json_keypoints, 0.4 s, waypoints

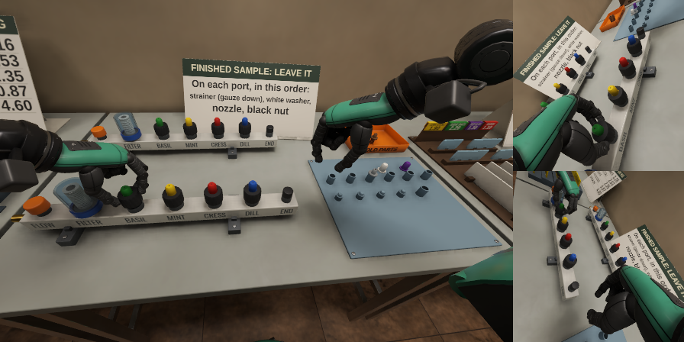R 369 -258 171, -1 0 -100, 82 57 0, 13, tips 15 27 124, 15 66 126, 7 43 74, -10 40 66, -22 39 59. L 464 117 92, -1 -2 -100, -57 82 -1, 30, tips 13 -24 124, 23 -69 125, 5 -69 124, -10 -41 57, -22 -41 52. Base. Head -19 36. Camera 150 -28 408, 67 -26 -69, -32 -95 5
{"right": {"points": [369.5, -258.6, 291.3, 355.4, -267.9, 171.4, 382.4, -249.1, 171.2], "thumb": [15.2, 27.0, 124.3], "index": [14.9, 66.2, 125.7], "middle": [6.7, 43.4, 73.7], "ring": [-10.1, 40.1, 65.8], "little": [-21.8, 39.3, 59.4]}, "left": {"points": [466.0, 119.1, 212.2, 450.4, 137.6, 92.0, 478.6, 96.6, 92.4], "thumb": [13.3, -24.2, 124.0], "index": [23.0, -69.1, 125.1], "middle": [5.4, -68.8, 124.4], "ring": [-10.2, -41.0, 57.0], "little": [-21.6, -41.1, 51.5]}, "base": [0.0, 0.0, 0.000], "head": [-0.330, 0.620]}

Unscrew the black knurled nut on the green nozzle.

{"right": {"points": [368.5, -259.5, 291.5, 354.4, -268.8, 171.5, 381.7, -249.7, 171.5], "thumb": [15.1, 27.0, 124.3], "index": [14.9, 65.7, 125.7], "middle": [6.6, 43.5, 73.9], "ring": [-10.2, 40.4, 65.8], "little": [-21.6, 39.5, 59.2]}, "left": {"points": [461.8, 115.8, 212.9, 444.1, 118.6, 93.0, 476.8, 108.6, 92.8], "thumb": [22.2, -65.6, 105.9], "index": [21.3, -48.7, 118.1], "middle": [5.5, -51.5, 116.9], "ring": [-10.1, -43.0, 56.0], "little": [-21.2, -40.8, 51.5]}, "base": [-0.1, 0.0, 0.000]}
